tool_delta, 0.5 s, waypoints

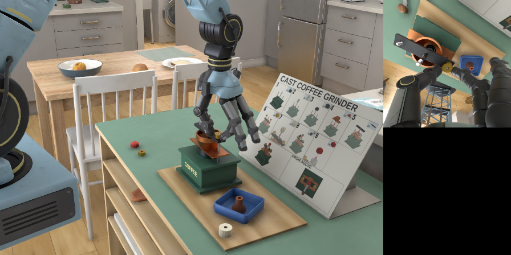R 72 476 1087, 0 100 -1, 79 0 -61, 19, tips 0 -24 176, 30 102 174, 0 19 178, -30 98 175. Camera 1445, 0 39 92, 100 0 0

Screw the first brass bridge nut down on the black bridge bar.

R506500500499501417505t500499500i500504498m500503500r500505497
